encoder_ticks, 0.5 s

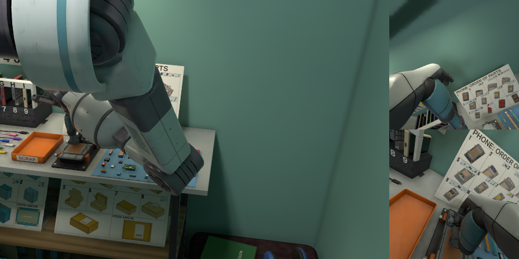R joints 40 19 -53 100 3 -86 64, 648 0 33, -1 1 -100, 98 -20 -2, 1, tips 24 43 134, 27 73 133, 9 54 93. L joints 88 23 -55 101 47 -105 58, 725 -4 507, 0 0 -100, -100 0 0, 119, tips 22 14 152, 30 -130 154, 6 -130 154. Torso joints 553. Camera -634 -375 707, 91 -1 -42, 2 -100 7
2502,2268,1450,3185,2079,1067,2774,1,24,43,134,27,73,133,9,54,93,3051,2309,1418,3196,2585,856,2708,119,22,14,152,30,-130,154,6,-130,154,553

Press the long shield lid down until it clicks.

2504,2275,1455,3213,2075,1046,2769,1,24,43,134,26,74,137,9,54,92,3054,2309,1419,3197,2585,854,2708,119,22,14,152,30,-130,154,6,-130,154,552
